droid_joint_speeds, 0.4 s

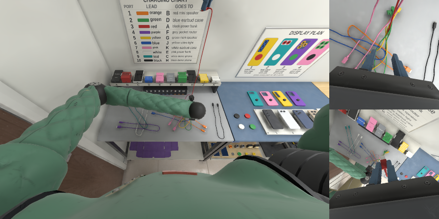R joints 115 56 -93 106 106 -94 16, 738 -294 1402, 13 10 -99, 58 -81 0, 15. L joints 67 5 -102 113 -146 89 -85, 524 -253 897, 46 -14 -88, -29 -96 0, 42. Torso joints 799. Base. Head -9 54. Camera 136 -18 1548, 57 -9 -82, -16 -99 0

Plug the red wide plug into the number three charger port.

[0.00, 0.00, 0.00, 0.01, 0.00, 0.00, 0.00, 1.00, -0.05, 0.02, -0.08, -0.20, -0.10, -0.29, -0.20, 0.62, 0.002, 0.000, 0.000, 0.000, 0.00, 0.00]
